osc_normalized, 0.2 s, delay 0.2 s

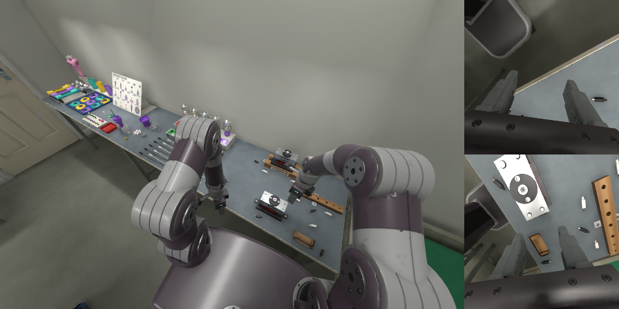R 412 -105 213, -2 0 -100, 93 -38 -1, 50. L 272 209 129, 0 0 -100, 76 65 0, 70. Base. Camera 14 31 867, 60 26 -76, 39 -92 0

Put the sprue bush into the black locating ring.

done
